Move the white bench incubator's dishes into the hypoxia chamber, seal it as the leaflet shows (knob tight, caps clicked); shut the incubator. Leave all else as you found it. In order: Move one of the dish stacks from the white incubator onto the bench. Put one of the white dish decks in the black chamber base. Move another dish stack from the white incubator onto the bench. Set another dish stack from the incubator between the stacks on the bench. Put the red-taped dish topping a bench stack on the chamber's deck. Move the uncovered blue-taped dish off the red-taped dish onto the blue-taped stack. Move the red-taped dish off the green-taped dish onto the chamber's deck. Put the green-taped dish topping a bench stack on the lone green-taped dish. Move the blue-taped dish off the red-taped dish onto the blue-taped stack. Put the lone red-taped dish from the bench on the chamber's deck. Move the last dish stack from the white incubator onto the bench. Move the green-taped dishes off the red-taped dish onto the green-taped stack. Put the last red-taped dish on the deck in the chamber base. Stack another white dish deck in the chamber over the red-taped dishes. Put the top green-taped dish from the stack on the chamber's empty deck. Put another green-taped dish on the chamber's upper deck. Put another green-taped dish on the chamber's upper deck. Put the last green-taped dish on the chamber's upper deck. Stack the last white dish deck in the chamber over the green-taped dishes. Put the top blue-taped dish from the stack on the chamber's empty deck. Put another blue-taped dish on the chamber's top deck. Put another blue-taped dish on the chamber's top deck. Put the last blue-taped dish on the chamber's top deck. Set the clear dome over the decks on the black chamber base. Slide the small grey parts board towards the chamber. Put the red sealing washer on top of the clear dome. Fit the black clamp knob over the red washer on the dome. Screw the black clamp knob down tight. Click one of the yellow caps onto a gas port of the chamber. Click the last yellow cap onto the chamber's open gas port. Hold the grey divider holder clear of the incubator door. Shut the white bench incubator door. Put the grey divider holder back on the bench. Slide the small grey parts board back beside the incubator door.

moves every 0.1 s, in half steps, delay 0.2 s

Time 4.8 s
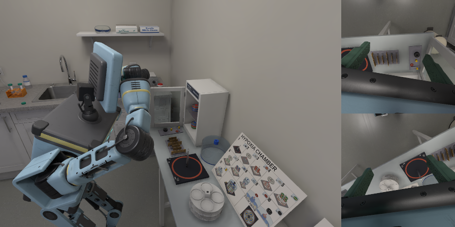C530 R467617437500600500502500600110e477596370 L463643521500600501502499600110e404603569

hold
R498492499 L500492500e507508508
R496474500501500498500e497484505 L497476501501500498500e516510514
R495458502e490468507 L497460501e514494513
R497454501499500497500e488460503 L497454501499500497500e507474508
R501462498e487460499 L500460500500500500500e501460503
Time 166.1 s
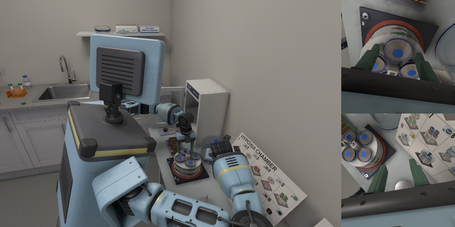C530 R565663421517582554595501470046e556617318 L529691474502600493595500532073e462636519

R526520605 L469510567502464501500
R527520603 L469510565499464502500
R527518603 L471506566499464502503e452496526
R527520603 L471506566502464501500
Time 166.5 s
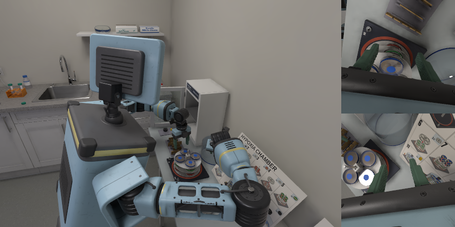C530 R571667444517582554595501470046e561618340 L522693488503600495583500556077e451636526

R528520606 L469508565502464501500
R528520606 L469510565501466503500
R528518604 L470508568501466503504
R527516599503500499500 L469508567499464502500
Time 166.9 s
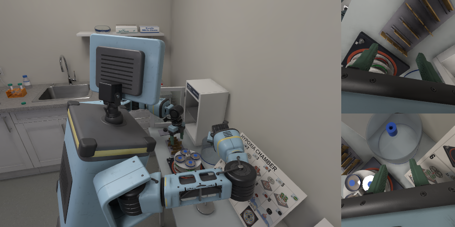C530 R577672466517583554595501470046e560621364 L515694502503600497565500576080e441636531

R524516591 L469508567500464500500
R519512568 L469508567502464501500e459494512
R513508544 L469508565501464503504e464492510
R509502522 L471508566499464502500
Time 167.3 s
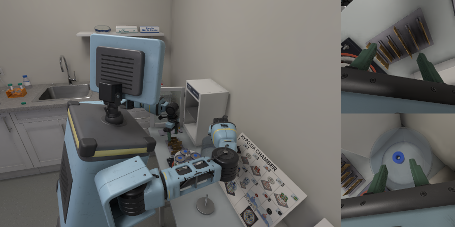C530 R581676487516582555595501470046e553626384 L508696516503600498542500591084e431636534

R505502509 L471508566499464502500
L469508565501464503500
L469508565501464503504
L469508567500464500500
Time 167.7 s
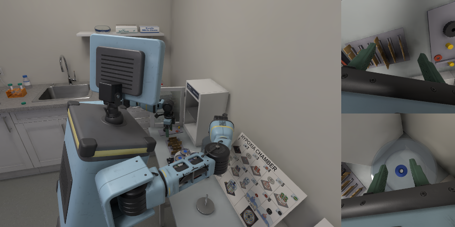C530 R583676491517582555595501470046e551627388 L501698532502600499513501599088e424636535

R500500500 L470508568500464500500
L469510565499464502500
L470508563499466502500e486494502
L476506555501472503500
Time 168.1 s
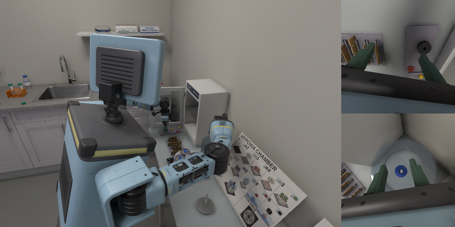C530 R583676491517582555595501470046e551627388 L495700545501600500489501599092e418636536

L483504541502478501500
L491504520500488500500
L497500507
hold
